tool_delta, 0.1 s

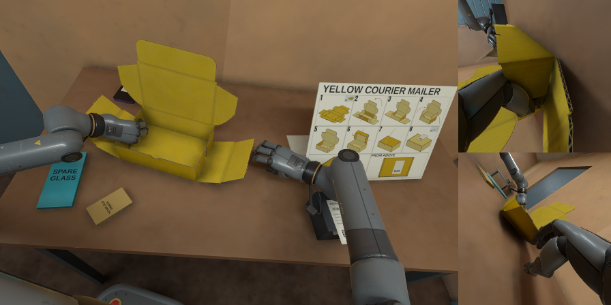R 170 608 422, -37 77 52, -79 -56 27, 43, tips 17 17 123, 26 76 124, 6 76 124, -15 77 121. L -224 627 536, 15 60 79, -97 -8 24, 0, tips 17 -38 123, 24 -52 125, 6 -52 123, -13 -50 120. Base. Camera 654, 9 80 60, 99 -11 0

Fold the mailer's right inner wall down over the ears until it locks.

R499501502500500500499t500499500i499500500r500500500 L506502506500496500500t505468483i498520490m500507496r500503499 B500500500
